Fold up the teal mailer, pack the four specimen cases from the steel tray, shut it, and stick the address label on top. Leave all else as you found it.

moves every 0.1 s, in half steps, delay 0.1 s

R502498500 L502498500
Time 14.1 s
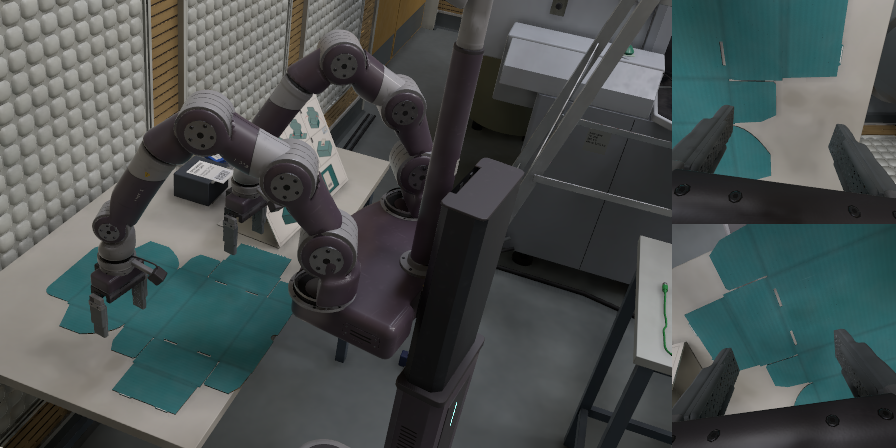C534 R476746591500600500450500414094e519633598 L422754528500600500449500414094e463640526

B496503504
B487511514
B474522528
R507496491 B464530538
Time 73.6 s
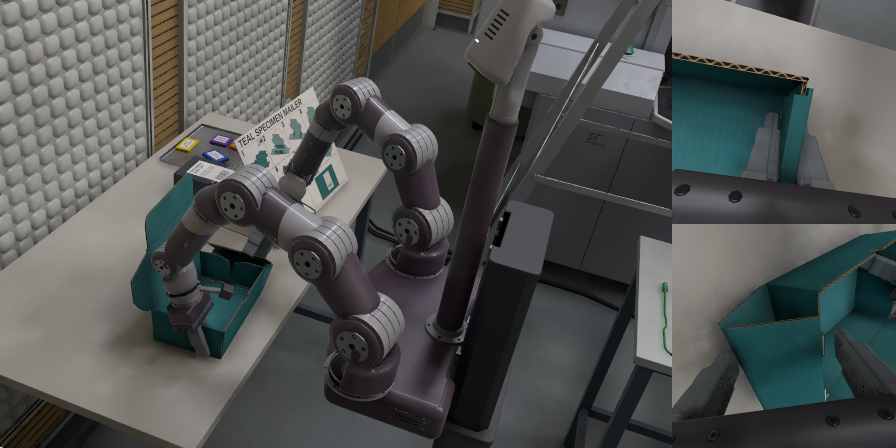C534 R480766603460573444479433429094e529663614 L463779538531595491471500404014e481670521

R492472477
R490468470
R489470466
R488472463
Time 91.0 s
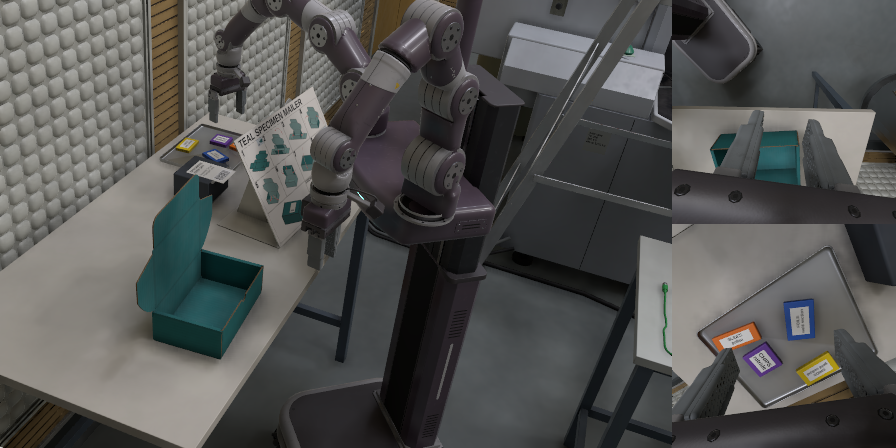C534 R446746747501600498435499424094e486642713 L516706528501600500449501414040e554603562

hold
R501506497501502502497
R486552493501506502500
R471604489501510502497
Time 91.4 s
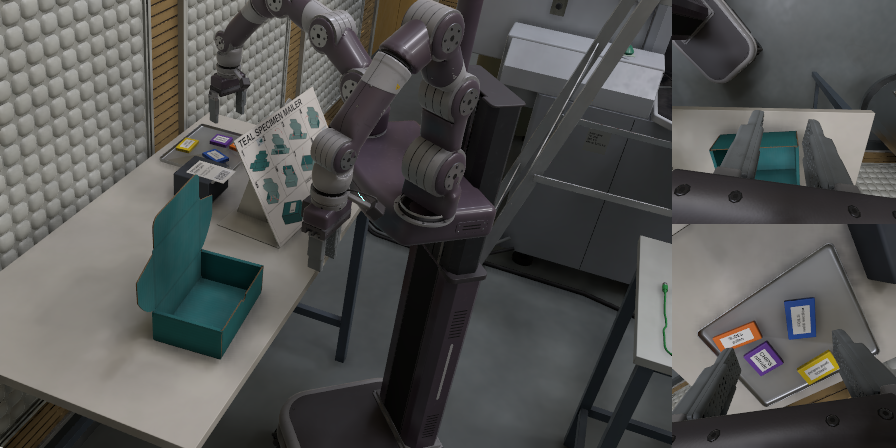C534 R446747746500600500434500425091e486643713 L517706527501600500449501414040e554603562

R465634487503510501500
R471632489503506501497
R484604491502504503500
R495568496502502503497
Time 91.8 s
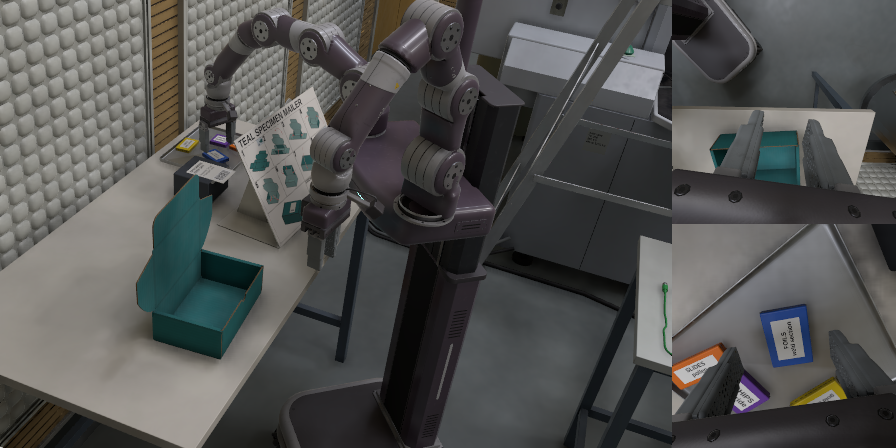C534 R439774744501600500430501429085e478663715 L516706528501600500449501414040e554603562

R502532499
R502510499501498502497
hold
R502498499500500500497
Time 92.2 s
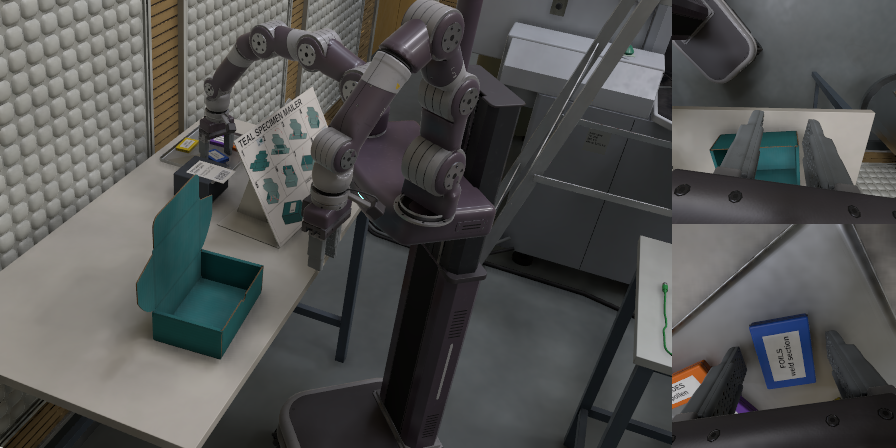C534 R439780744500600501430500429079e477671715 L517706528501600500449501414040e554603562

hold
R502498499500500500497
hold
R502496499501500502497
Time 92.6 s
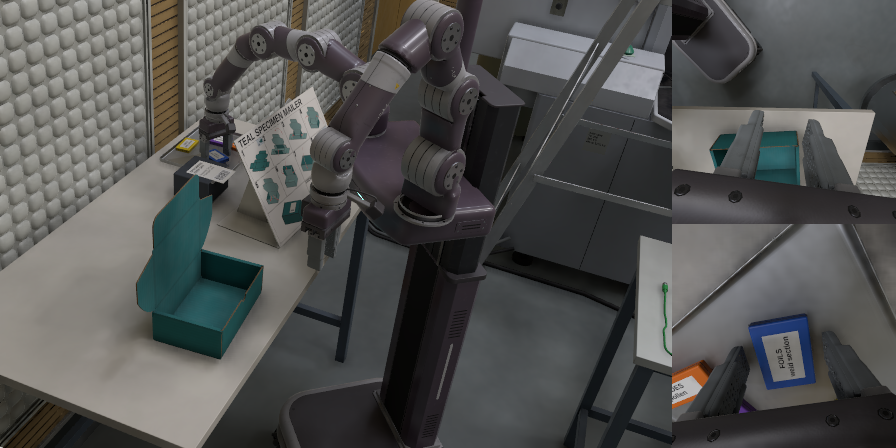C534 R439780744500600501430501429073e477672715 L516706528501600500449501414040e554603562

hold
R502498499500500500497
hold
R503498498500500500497
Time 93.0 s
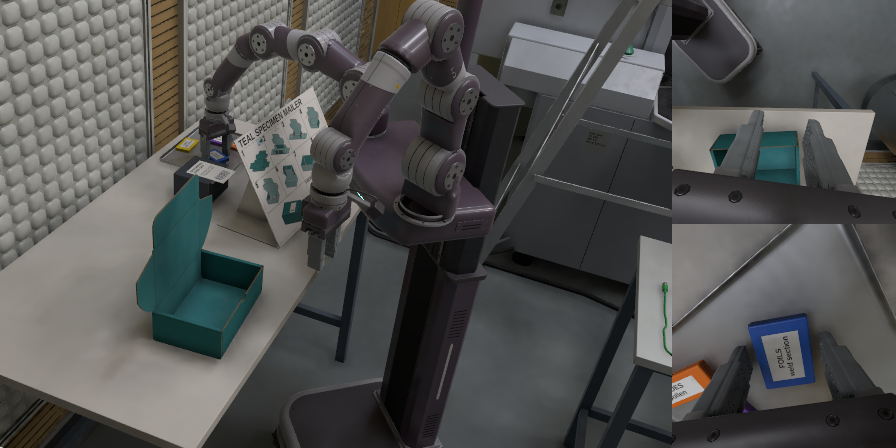C534 R439780744500600501429500429067e477672715 L516706528501600500449501414040e554603562

hold
R503496501500500500497
R503496501
R502496499500500500497
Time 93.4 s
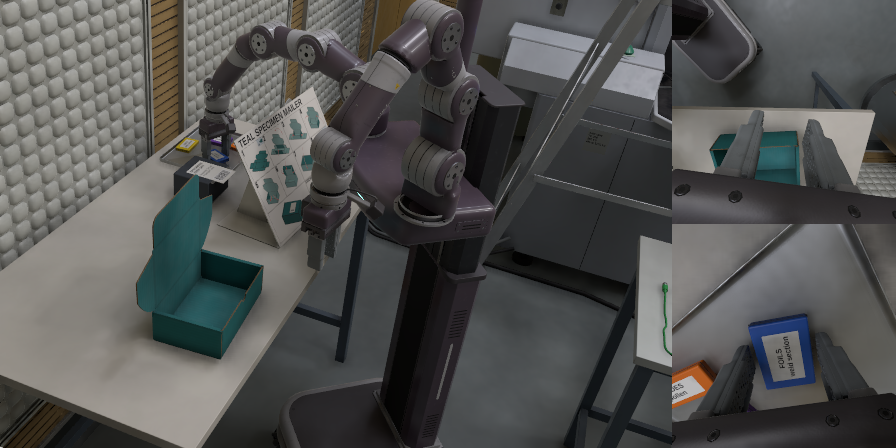C534 R439780744500600501429501429061e477672715 L516706528501600500449501414040e554603562

hold
R502498499501500502497
hold
R503498498500500500497
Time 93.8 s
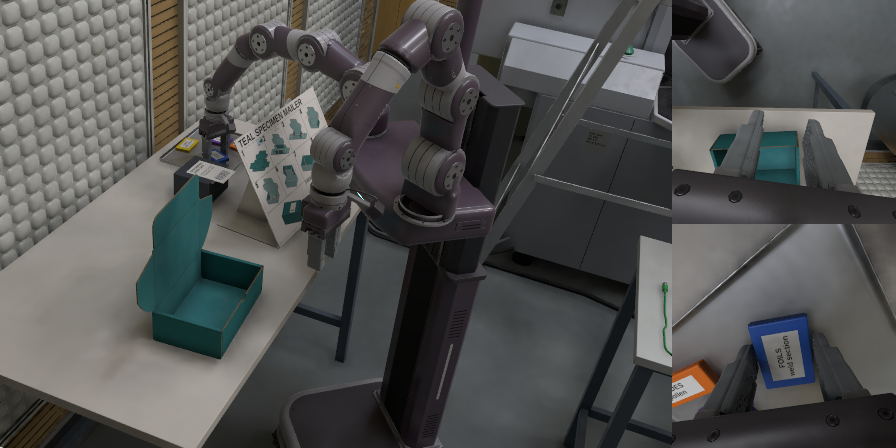C534 R439780744499600501429500429055e477672715 L516706528501600500449501414040e554603562

hold
R502496499500500500497
hold
R502496499500500500497
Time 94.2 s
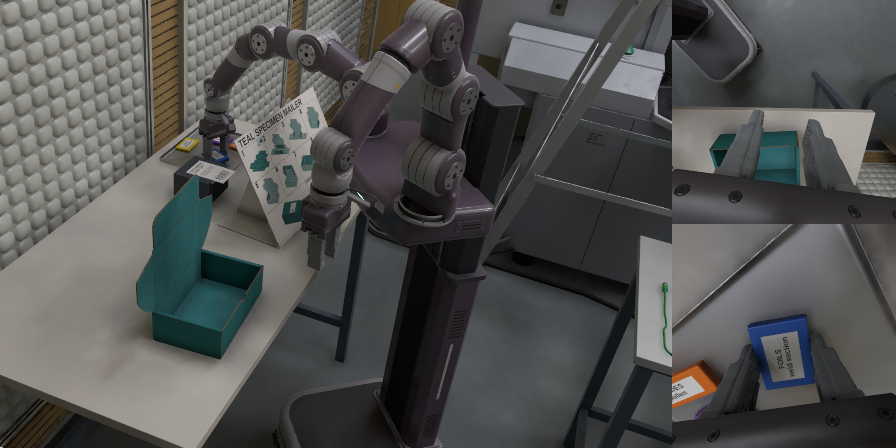C534 R439780744500600501429501429050e477672715 L516706528501600500449501414040e554603562

hold
hold
R503498501
hold
hold
R503498498
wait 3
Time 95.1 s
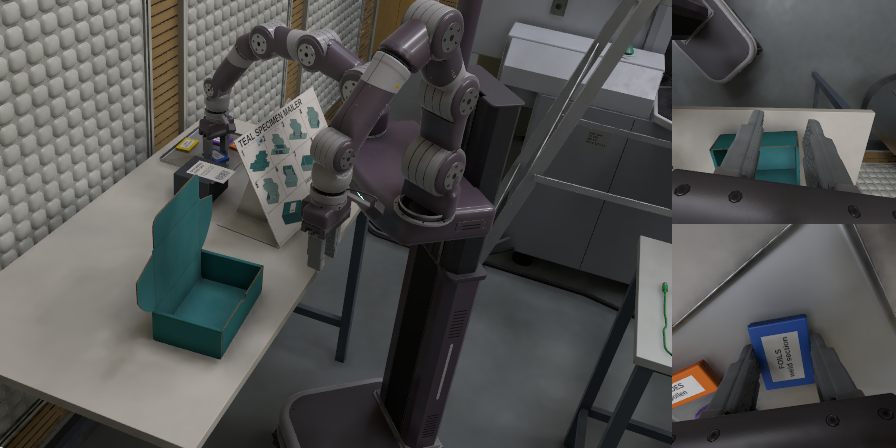C534 R439780744500600501429501429049e477672715 L516706528501600500449501414040e554603562

hold
R502496496
hold
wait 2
R507438493
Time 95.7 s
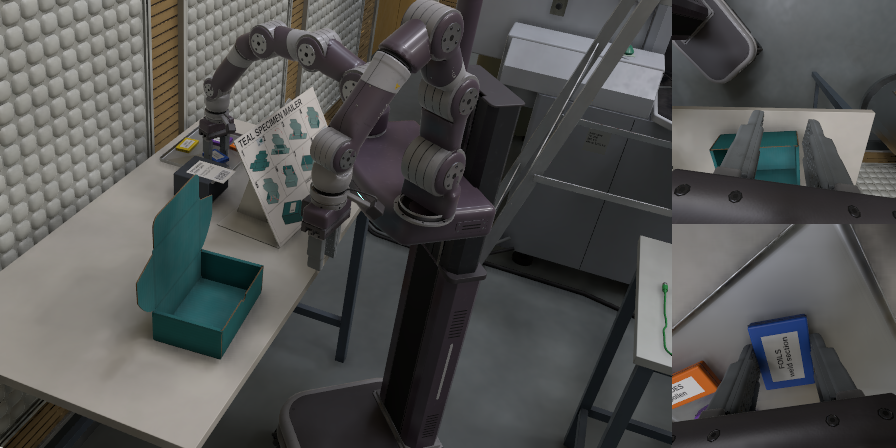C534 R439780743500600501429501429049e477671715 L516706528501600500449501414040e554603562

R512382482
R513352465500496500500
R512358451498494501500
R512362439497490499500
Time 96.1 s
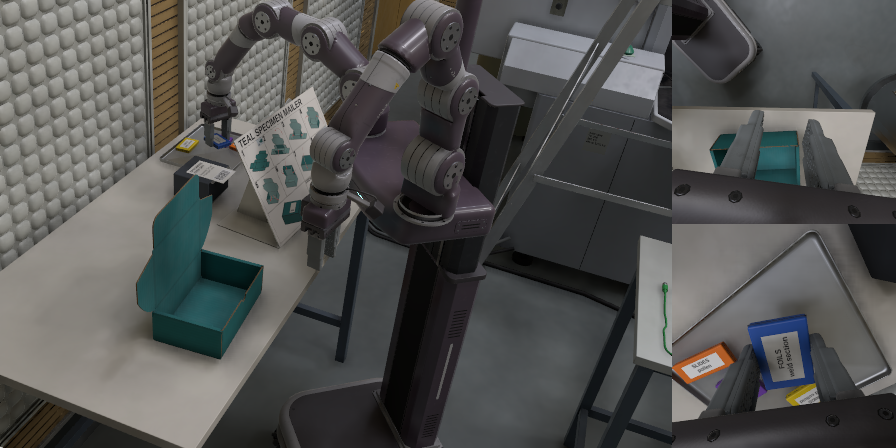C534 R440762740499600501430500428049e480653711 L516706528501600500449501414040e554603562

R509366431499488498500
R508368427499486498500
R511372423499486498500
R516378412499488498500
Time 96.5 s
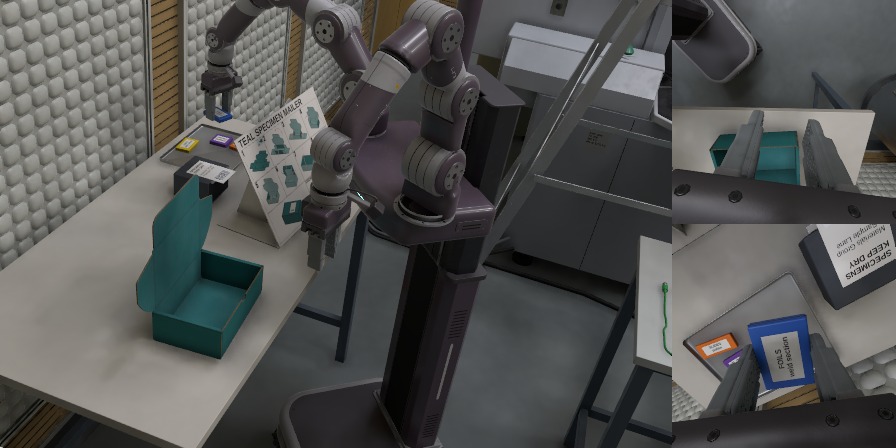C534 R442734727499600501436500423049e487629700 L516706528501600500449501414040e554603562

R521388402499488498500
R526404388499486498500
R533426377499486498500
R540452367496486498500
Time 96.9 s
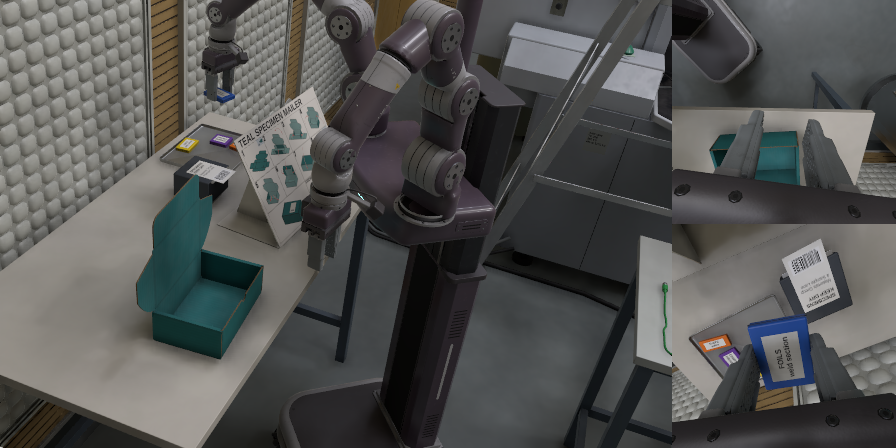C534 R445712708499600502443501418049e498613685 L516706527501600500449501414040e554603562

R544474362496488498500
R546488358497488499500
R547494359499486498500
R549496358499486498500
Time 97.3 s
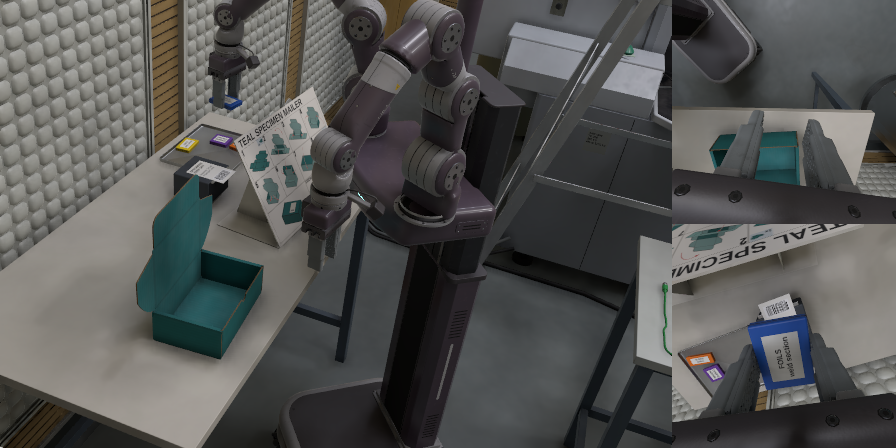C534 R453705680499600502451501413049e509605671 L517706527501600500449501414040e554603562

R549498358497486499500
R547500359496486498500
R545502359496486498500
R540512359496488498500
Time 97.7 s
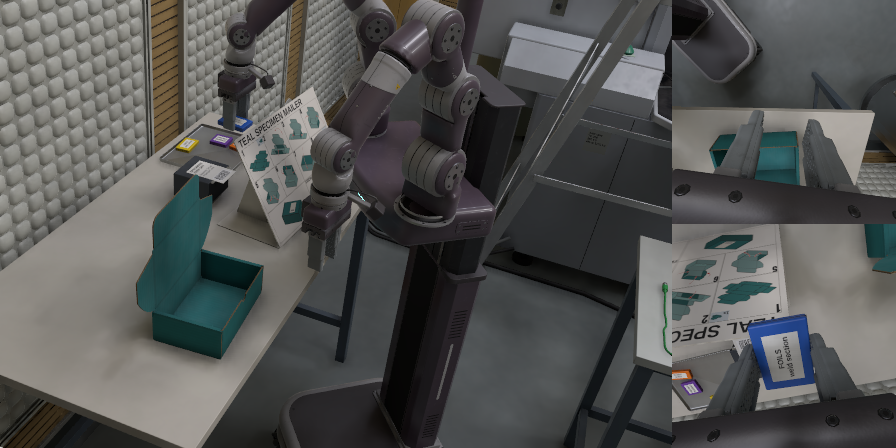C534 R463705651499600502460502408049e516603662 L517706527501600500449501414040e554603562

R536524360497488499500
R525542362497488499500
R514560367497488499500
R504578377494492499500
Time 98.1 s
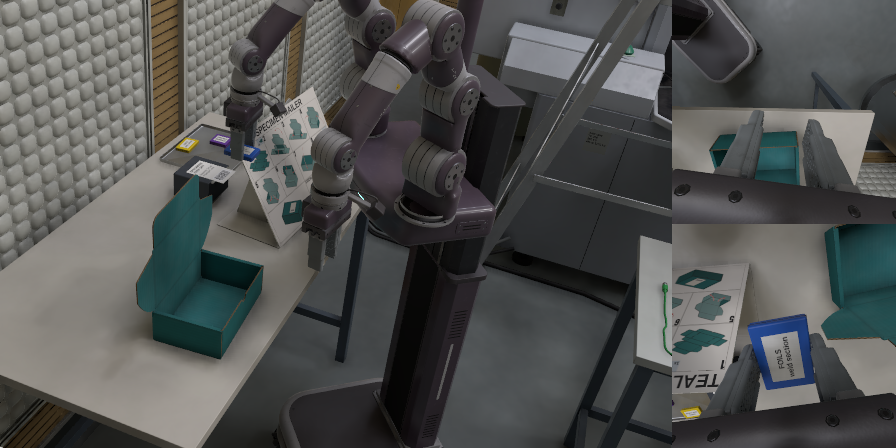C534 R470710622499600503469502405049e513606650 L517706527501600500449501414040e554603562

R495590385
R490598393497498499500
R487606398
R486614411
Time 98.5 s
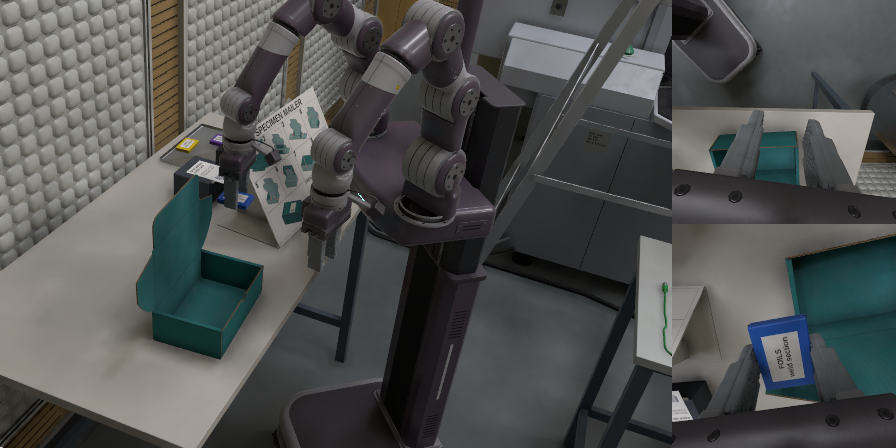C534 R470728598500600502472502404049e503619631 L517706527501600500449501414040e554603562

R485622421
R484630441
R483636461
R484634480
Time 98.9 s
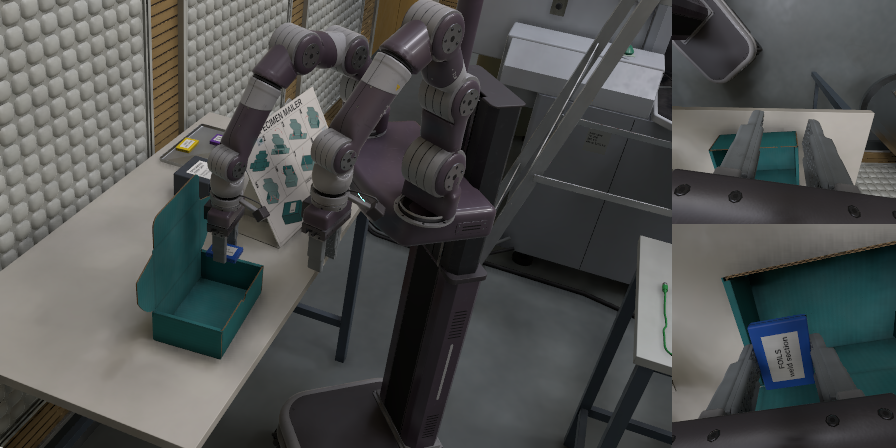C534 R466753581500600503473503404049e494641615 L517706527501600500449501414040e554603562

R486622493
R491594501e480578485 Le499502498
R493562504
R497530502
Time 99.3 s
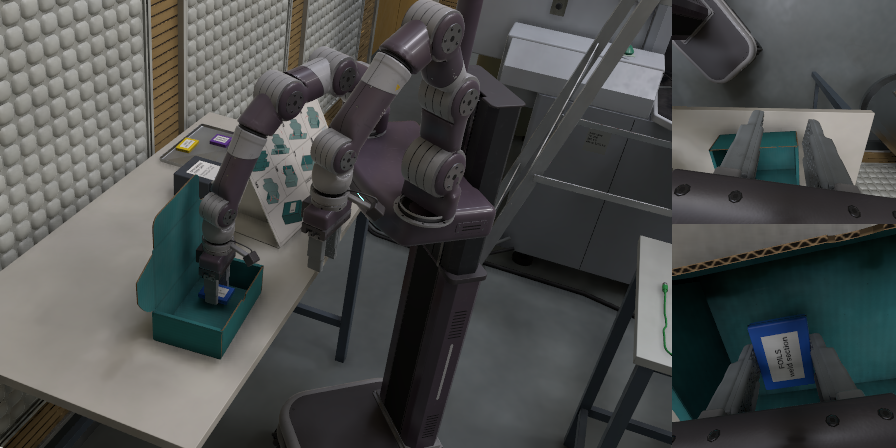C534 R463778579500600502473502404049e489663609 L516706527501600500449501414040e555603563

R499510503497500502514
hold
hold
hold
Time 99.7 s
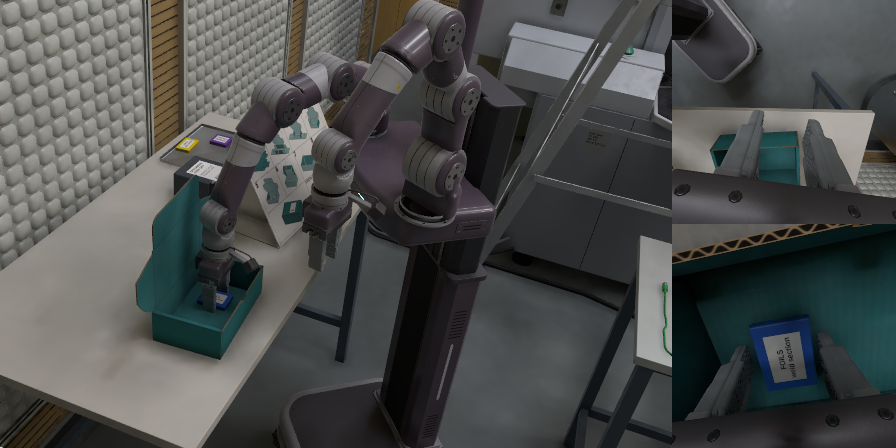C534 R463781579499600501473500404063e488666609 L517706527501600500449501414040e554603562

hold
hold
hold
R507444500
R516386502
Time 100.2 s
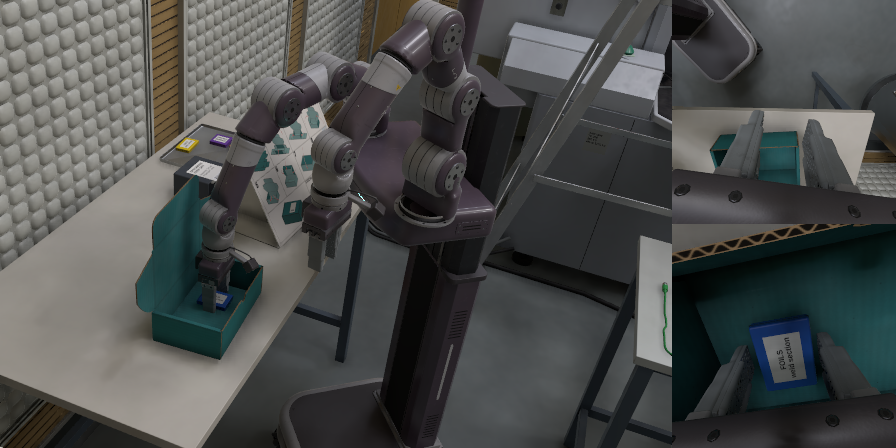C534 R463781579499600500473500404063e488666609 L517706527501600500449501414040e554603562

R519352511
R522356529
R520360547
R518366563
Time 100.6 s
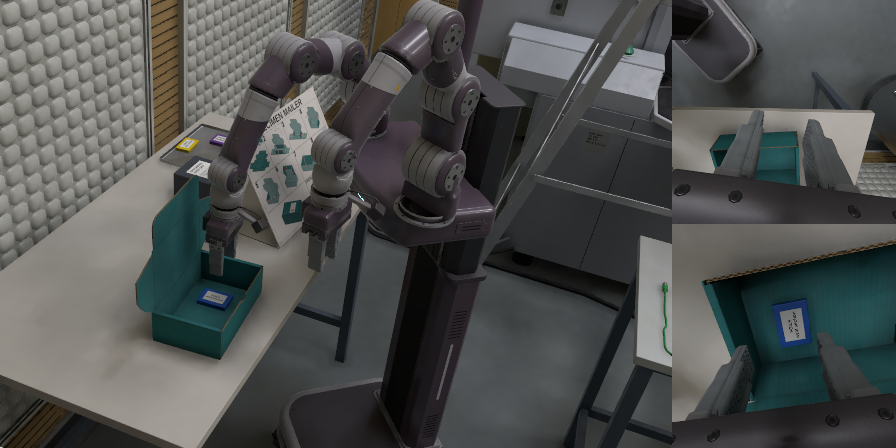C534 R467752582498600500473499404063e494642614 L517706527501600501449501414040e555603563

R518376580
R519386593503500498513
R517394604
R515398611503502501500
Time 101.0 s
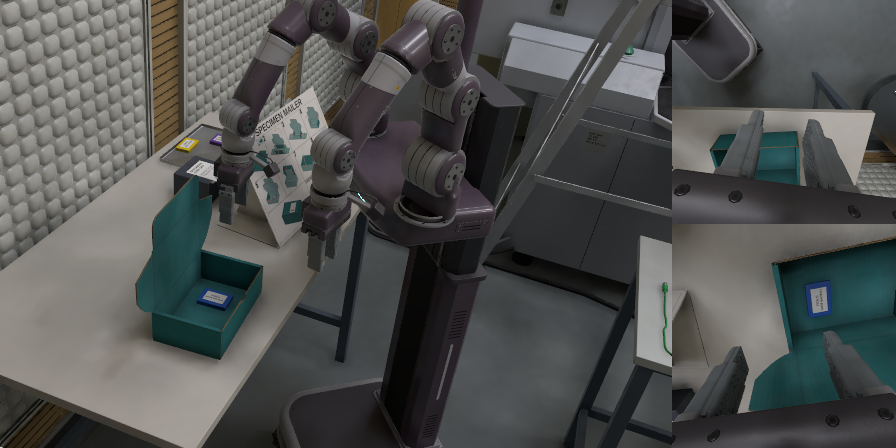C534 R470727598499600500473499404076e502620629 L516706527501600501449501414040e554603562

R507408618
R500422625504500502500
R490438635504500502500
R480454639504500502500
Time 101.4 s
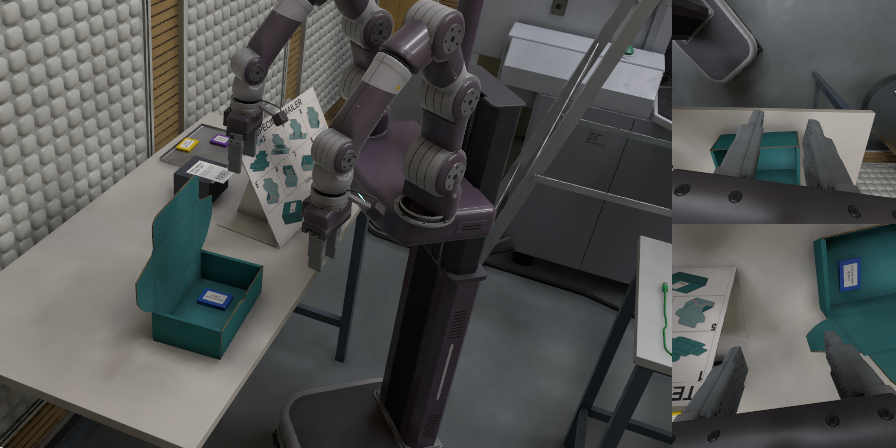C534 R470710622497600500472499404076e513606649 L517706527501600501449501414040e554603562

R470474641504502502500
R462488644
R458496644505502504500
R456498643
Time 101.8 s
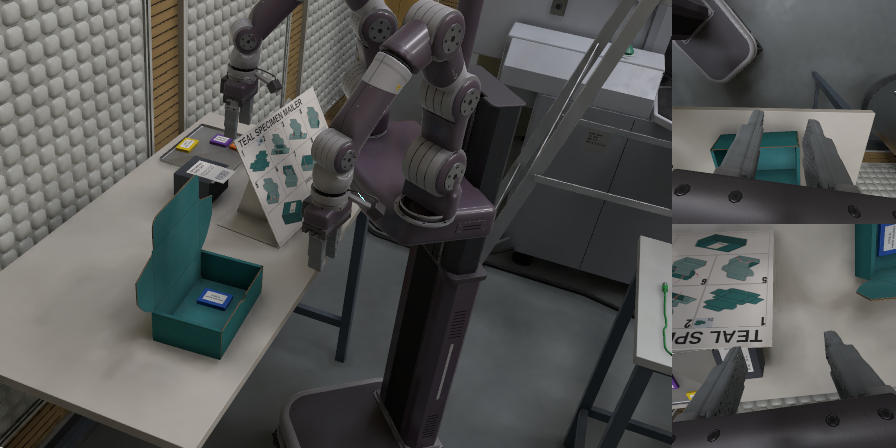C534 R463705651496600500471499404076e517602661 L517706527501600501449501414040e554603562

R456500643505500504500
R456500643505500504500
R456502646
R458506644505502504500
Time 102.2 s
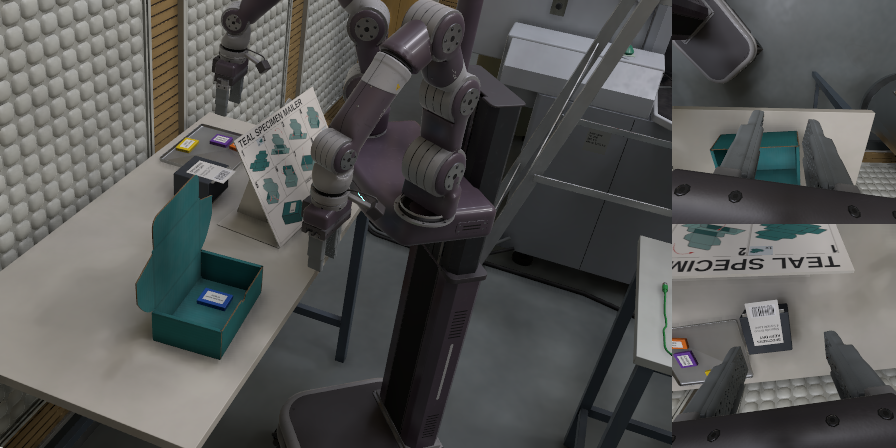C534 R453705680493600501471499404076e512604670 L517706527501600501449501414040e554603562

R464516643503502505500
R468528642
R476544639505500504500
R481558633505500504500
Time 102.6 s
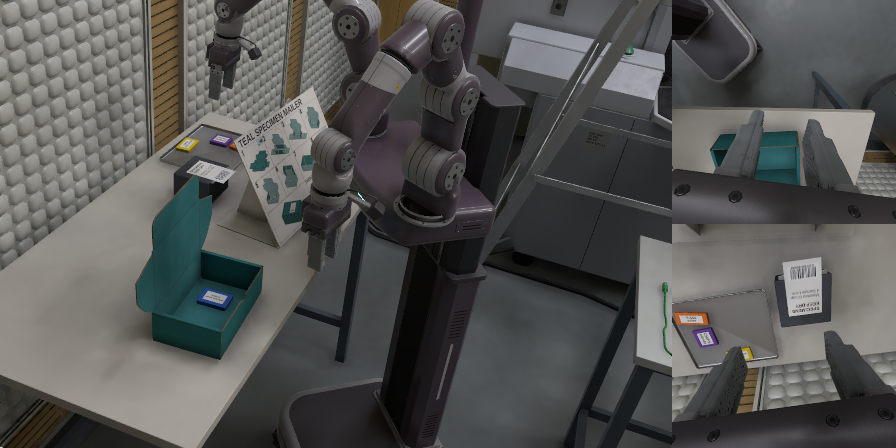C534 R445710709492600502471499404076e502610683 L517706527501600500449501414040e554603562

R490572625503502505500
R497584620503502505500
R502590617
R501592615503500505500
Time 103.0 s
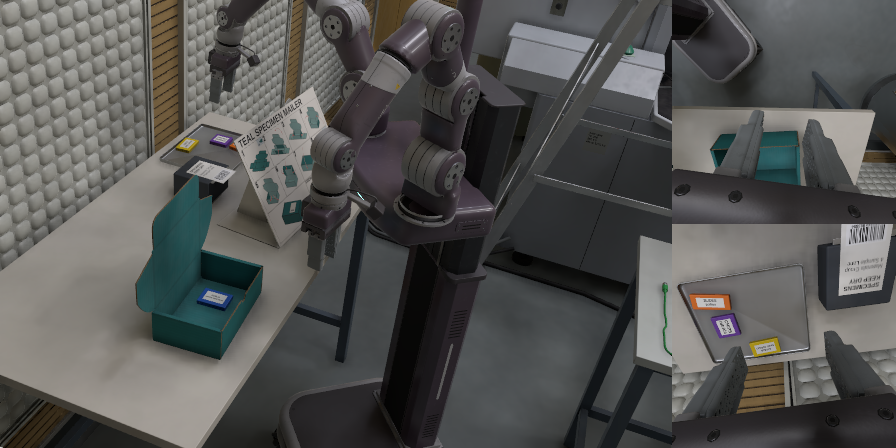C534 R443723731490599503470499405076e494622699 L516706527501600500449501414040e554603562

R502592614
R504594613505502504500
R504594613504502502500
R504588606
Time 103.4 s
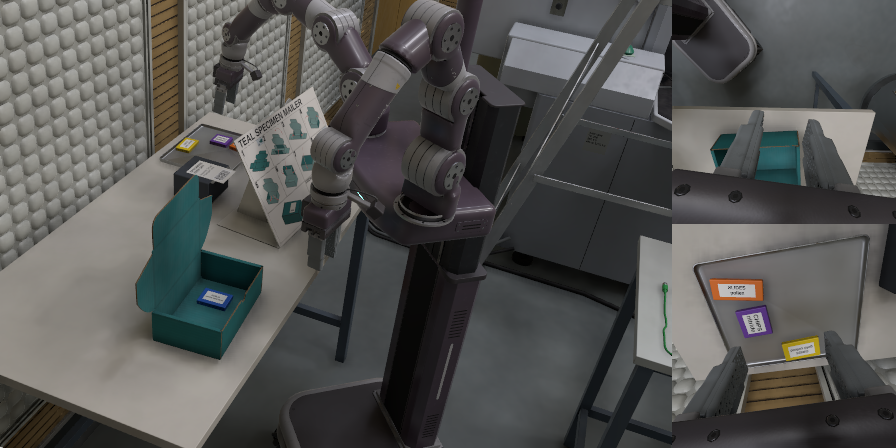C534 R443745757488599503470500405076e489641715 L516706528501600500449501414040e554603562

R504556567
hold
R501498502
hold
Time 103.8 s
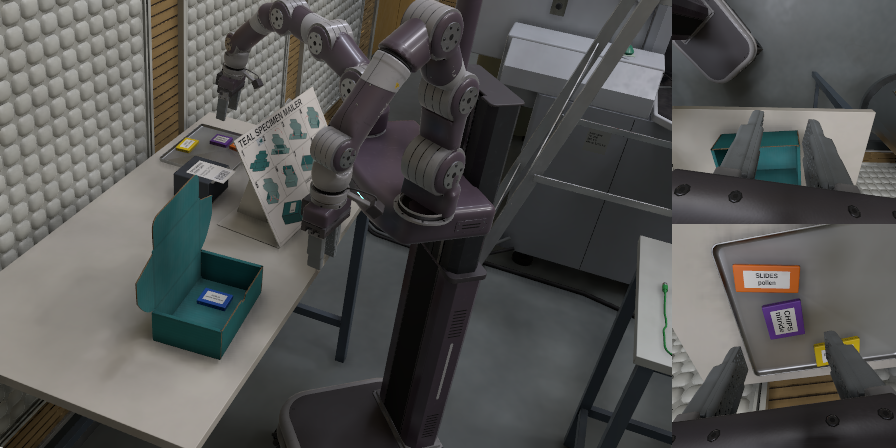C534 R443755769488599504470500405076e489658724 L516706528501600500449501414040e554603562

R500504500501500502497
R495542503500500500500
R489582505
R488598503501500497500
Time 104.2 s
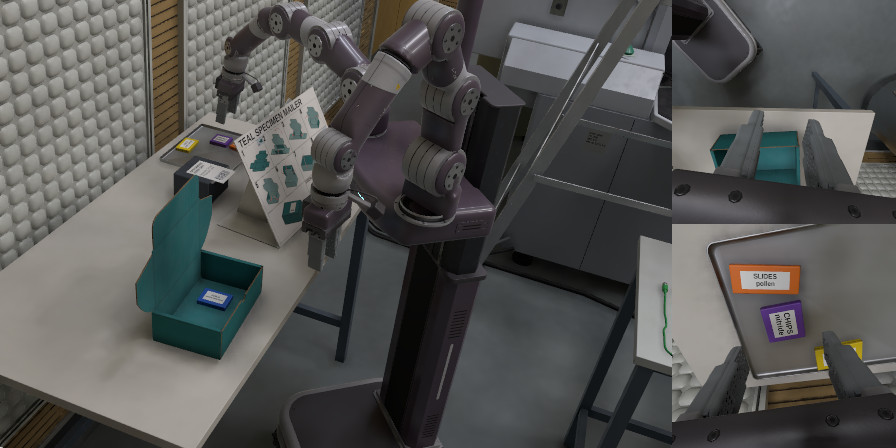C534 R442761769488599504470500405073e488661725 L517706527501600500449501414040e554603562

R488588503
R494568502
R498546501
R500524500
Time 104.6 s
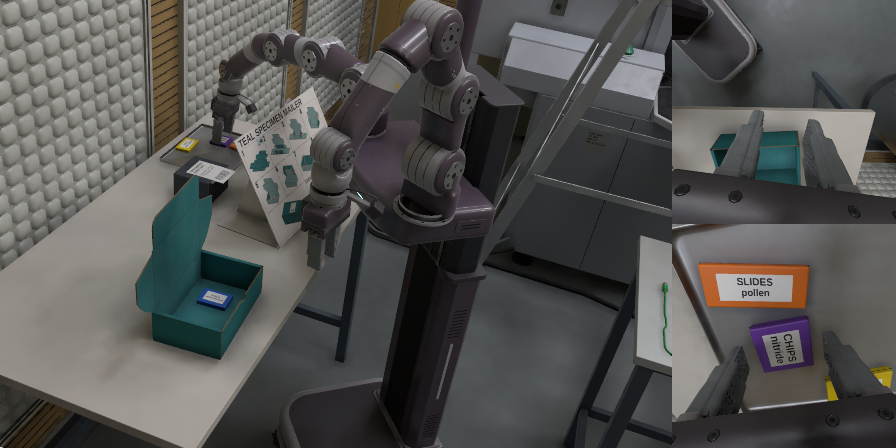C534 R440778770489599504470500405073e486680726 L516706528501600500449501414040e554603562

hold
hold
R502498499500500500497
hold
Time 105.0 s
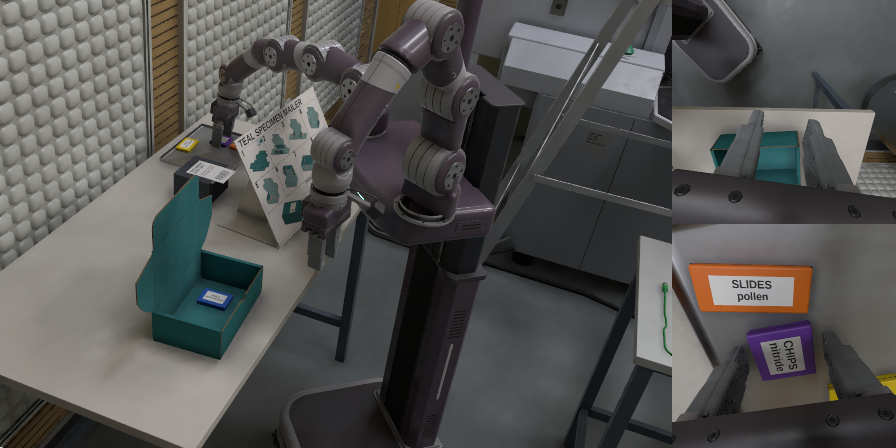C534 R440780770489599504470501405073e486684725 L516706528501600500449501414040e554603562

R502498499500500500497
R503498498500500500497
R503498498500500500497
R502498499500500500497
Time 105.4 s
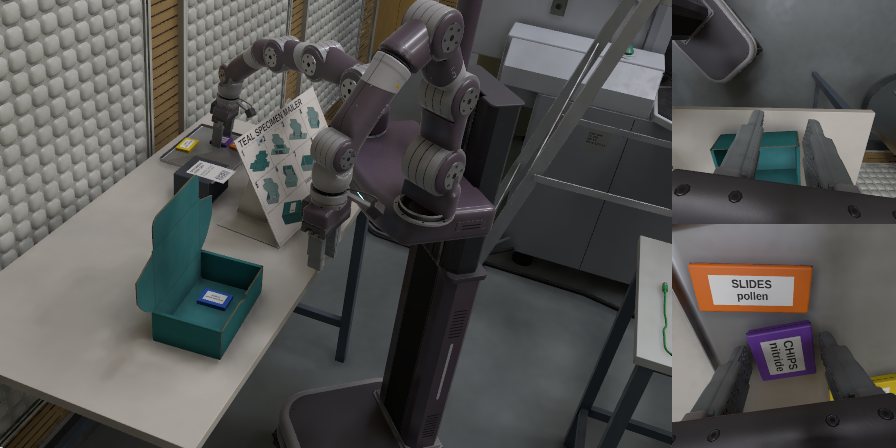C534 R440780770489599504470501405066e486684725 L516706528501600500449501414040e554603562

R502498499500500500497
R502496499501500502497
R502496499501500502497
R503498498500500500497
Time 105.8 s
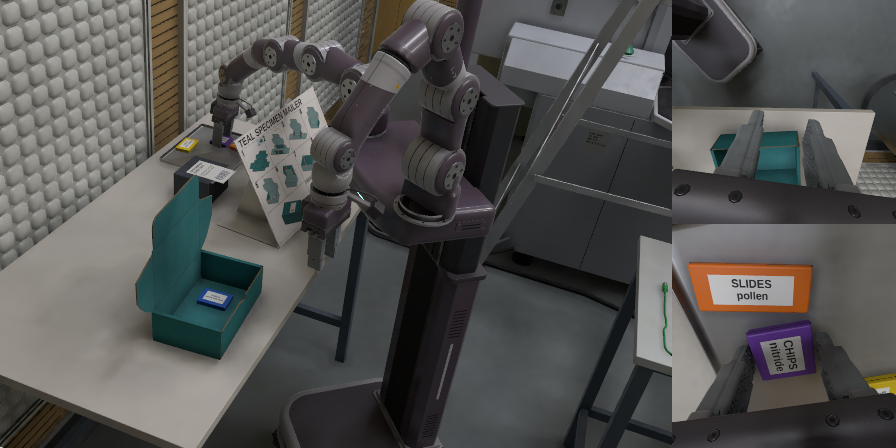C534 R439780770488599505470501405060e486684725 L516706528501600500449501414040e554603562

R502498499500500500497
R502496499500500500497
R502496499500500500497
hold
hold
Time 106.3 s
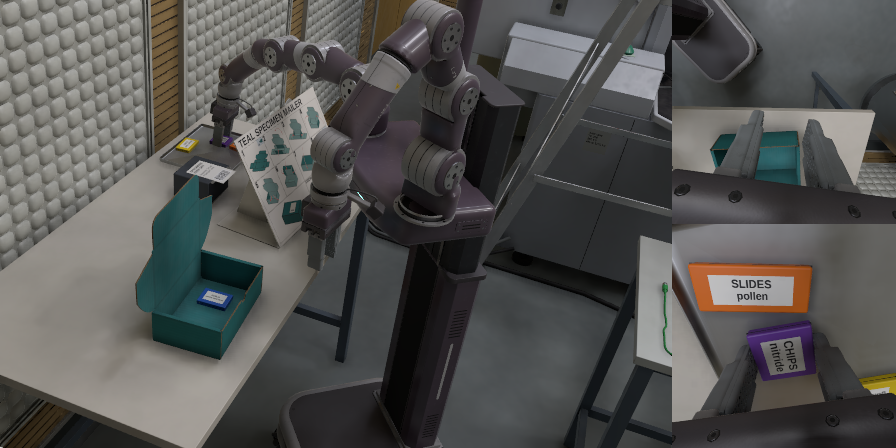C534 R439780770489599504470501405056e486684725 L516706528501600500449501414040e554603562

R503498498
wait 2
R503498501
hold
R502498499
R502488496
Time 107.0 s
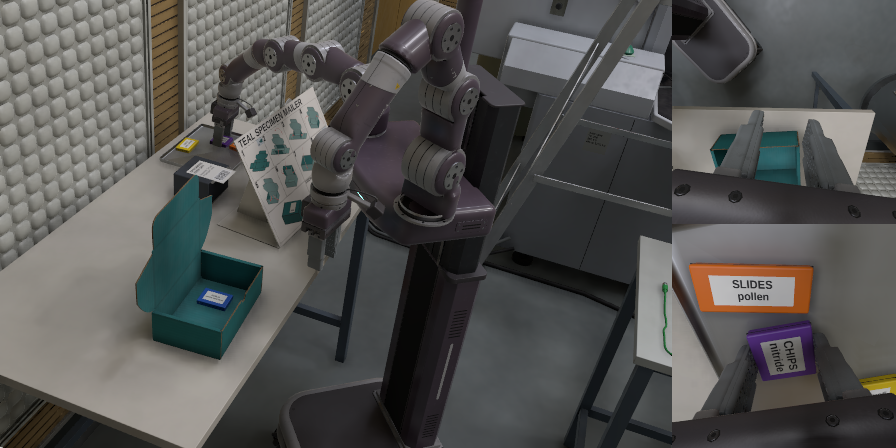C534 R440780770489599504470501405055e486684725 L516706528501600500449501414040e554603562

R510444486
R516394474
R516368453
R515372432
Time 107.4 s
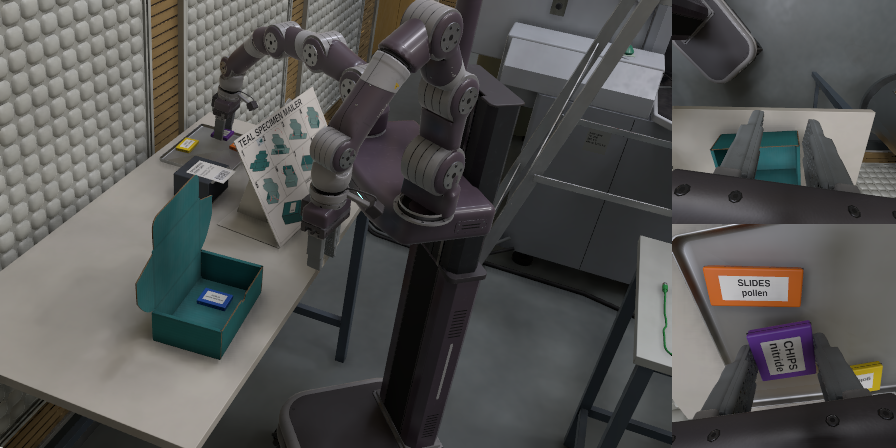C534 R441770768488599505470501405055e486670725 L516706528501600500449501414040e554603562

R508382415
R504394403
R501398398
R502400395497498499500
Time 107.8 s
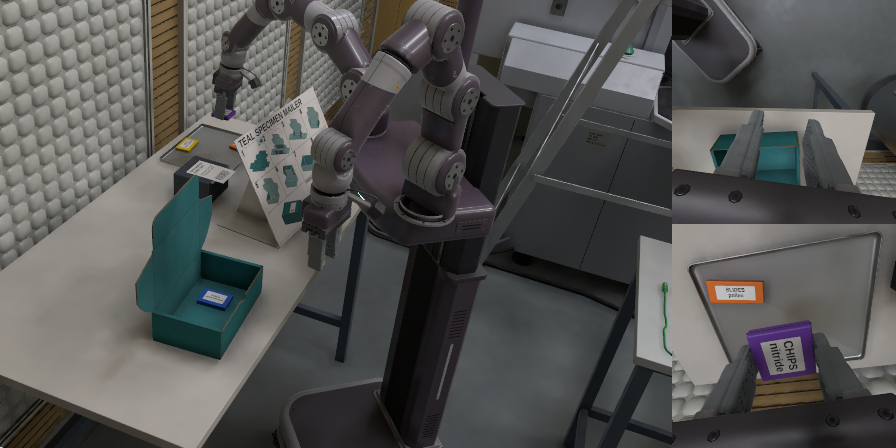C534 R443748755488599505470502405055e488642714 L517706527501600500449501414040e554603562

R502400395
R503398394
R507402392
R509410388
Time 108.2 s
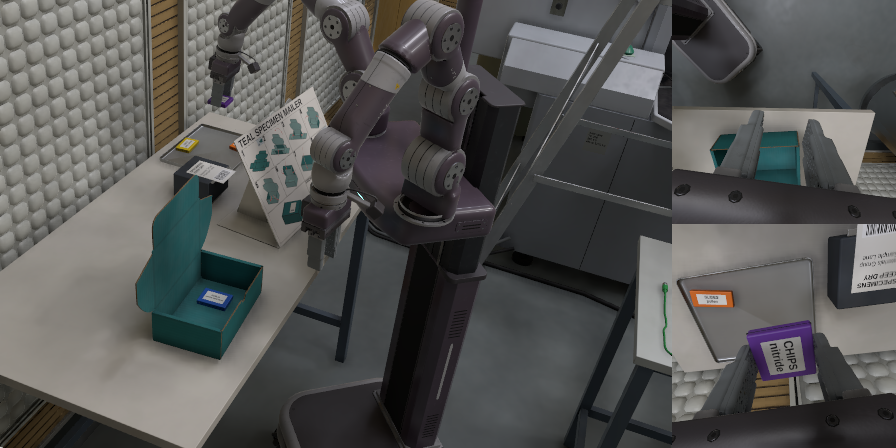C534 R443726731488599505470501405055e494623699 L516706528501600500449501414040e554603562

R514422382e540434427 Le500502500
R521436375
R530452369
R535468366497498499500
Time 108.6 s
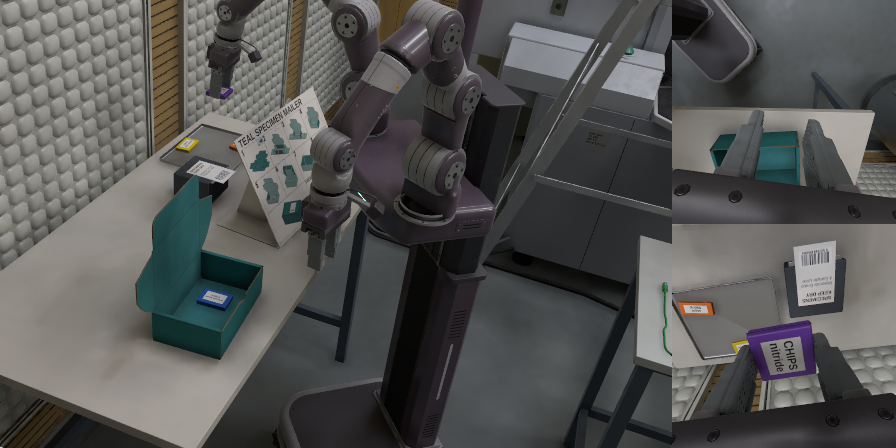C534 R445710707488599505470501405055e502609683 L516706527501600500449501414040e554603562

R541480364
R544490364
R544496364
R545498366
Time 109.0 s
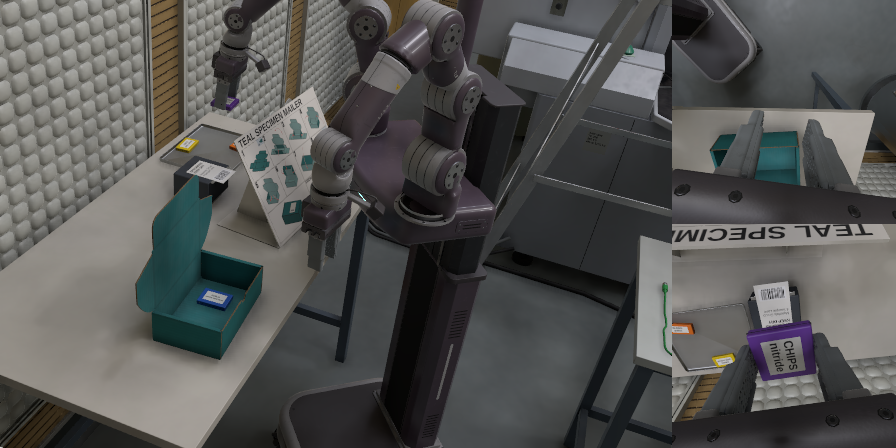C534 R453705680487599505471501404055e513603670 L517706527501600500449501414040e554603563

R546498365
R544498364
R542500363496498498500
R541504364
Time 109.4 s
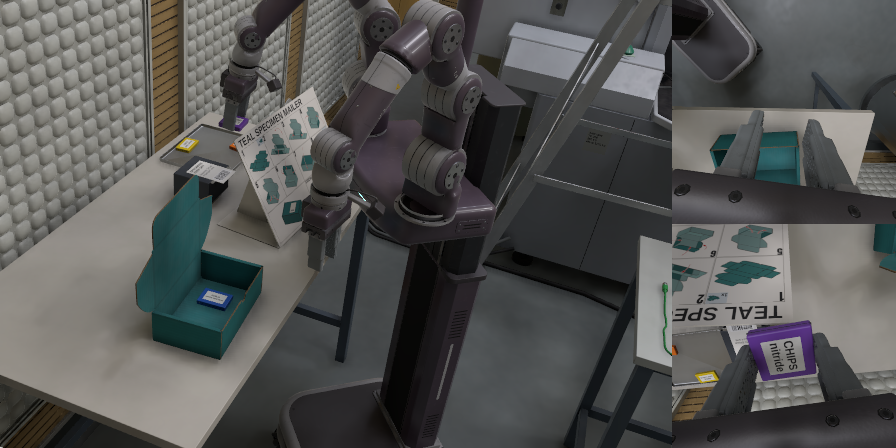C534 R461705656487599505471502404055e519601662 L517706527501600500449501414040e554603563

R532514365
R524526363
R513540366497498499500
R505550369
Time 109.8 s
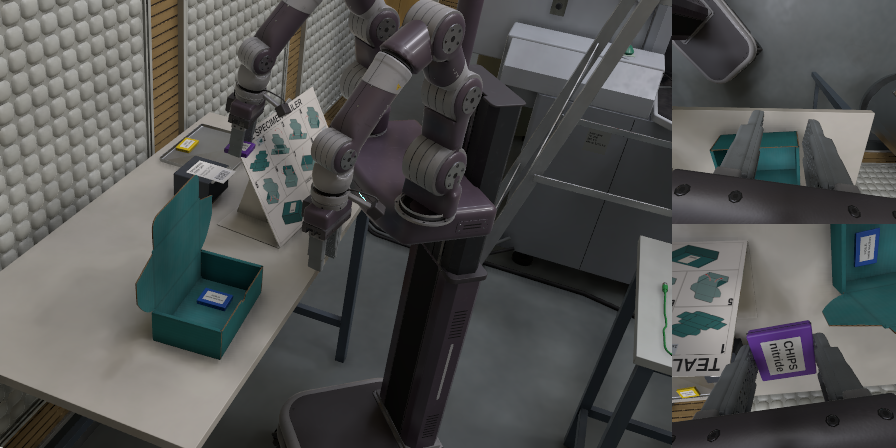C534 R468708625488599505472501404055e517604651 L517706527501600500449501414040e554603563

R494562374
R488570378
R484576383
R480578385
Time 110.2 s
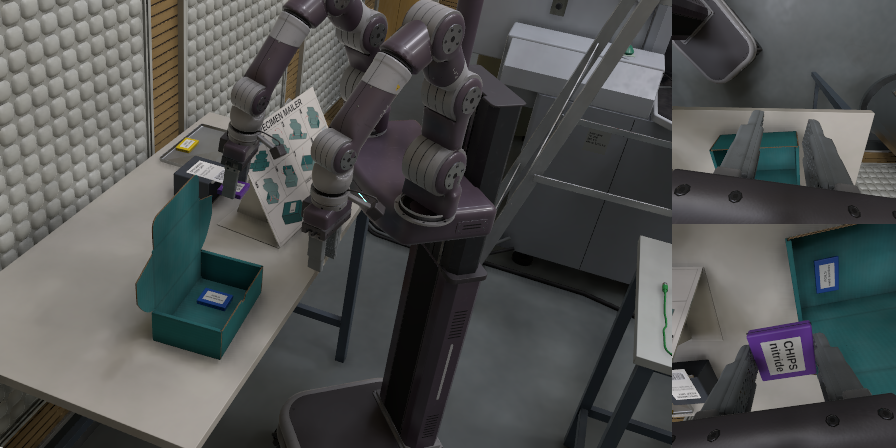C534 R468720598488599505472502404055e508614633 L517706527501600500449501414040e555603563

R480580388
R481584390
R481592400
R480606412
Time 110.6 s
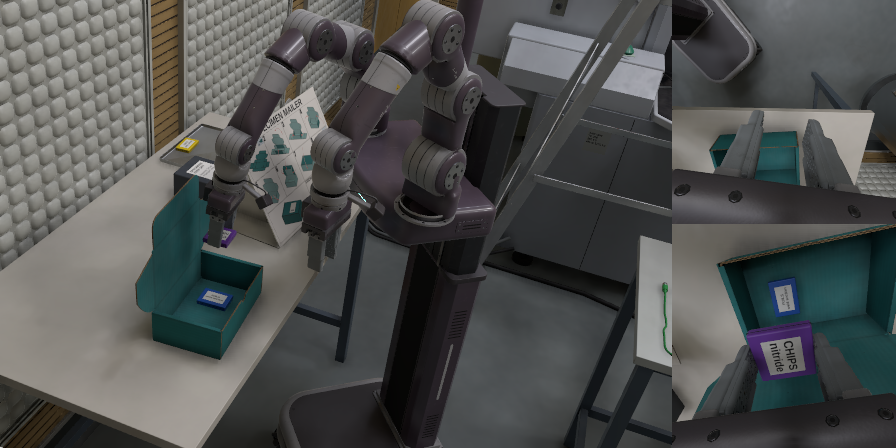C534 R464737575489599505472502404055e500633615 L517706527501600500449501414040e555603563

R479618432
R480626453
R483624475
R486612493
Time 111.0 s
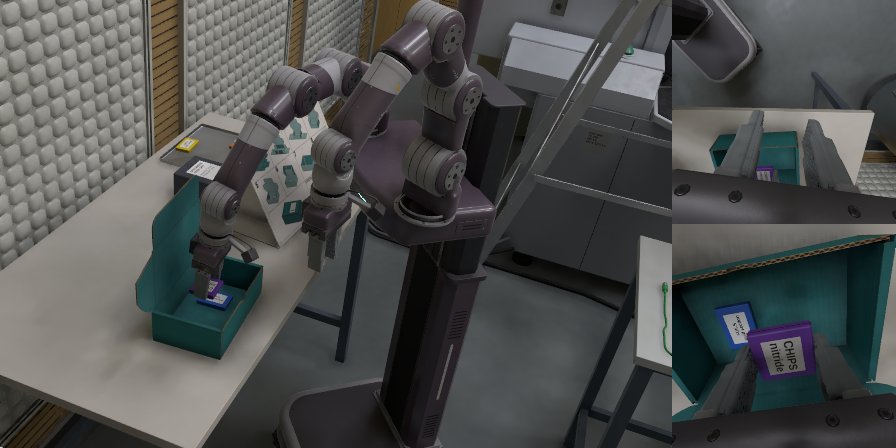C534 R460761561489599505472502404055e496660603 L517706527501600500449501414040e555603563

R488586501
R494558502498500501514
R498528501
hold
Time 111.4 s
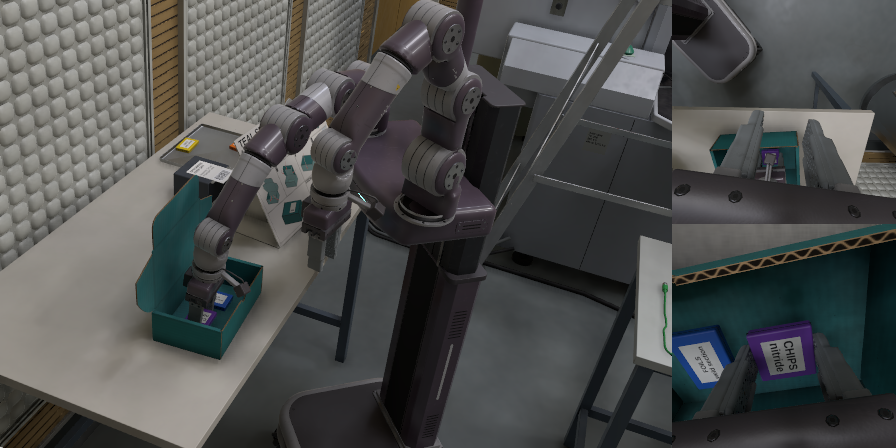C534 R457779560489599505472502404067e494679602 L517706527501600500449501414040e555603563

R499500503498500501500
hold
hold
R501500502
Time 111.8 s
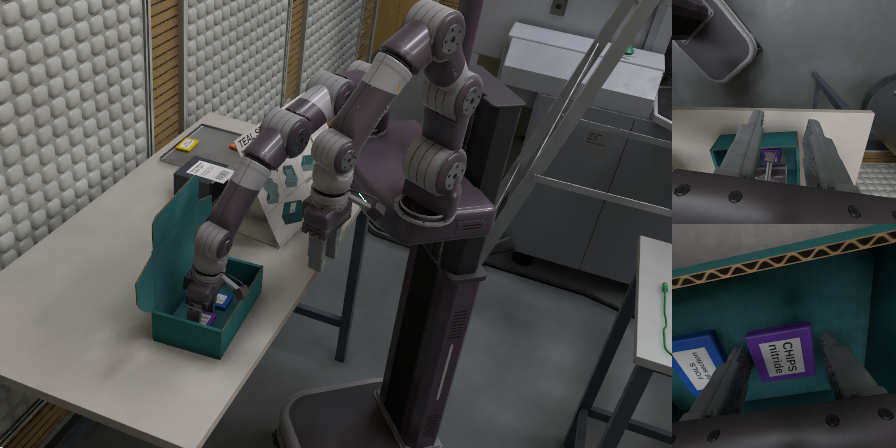C534 R457781559488599504472501404069e494680602 L517706527501600500449501414040e555603563

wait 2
R508444502
R515386504
R519356514
R524360532
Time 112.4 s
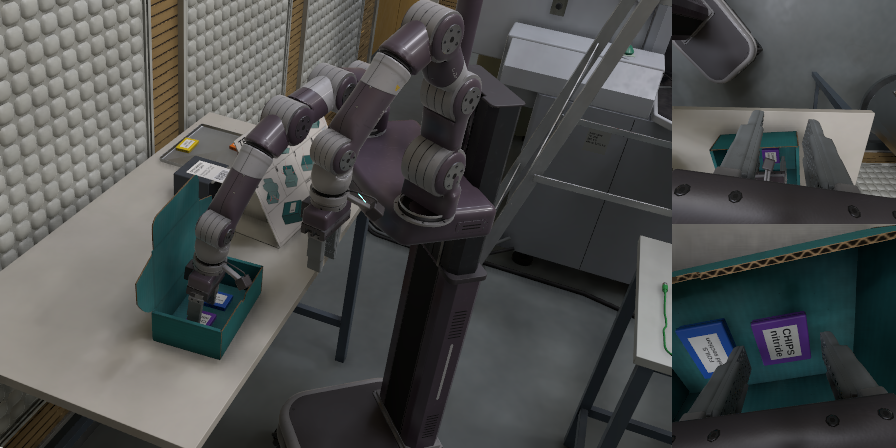C534 R458770559488599504472500404069e495668602 L516707527501600501449501414040e555603563

R525368555
R523378576
R523392595
R523404610502500499525
